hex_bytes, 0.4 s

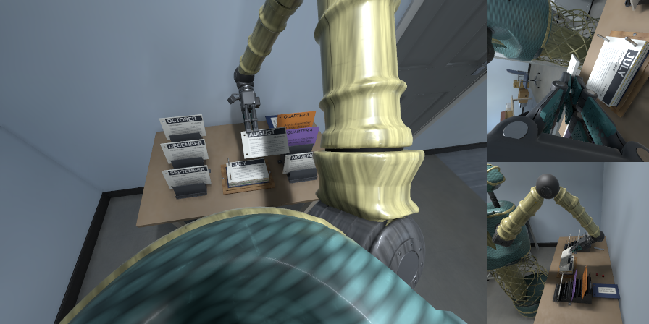R 34 483 518, 14 53 -84, -8 85 52, 4. Base. Head -30 54. Camera 1477, 0 81 59, 100 0 0

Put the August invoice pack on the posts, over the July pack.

9D49F697EAE48077F5FFF800800800800800
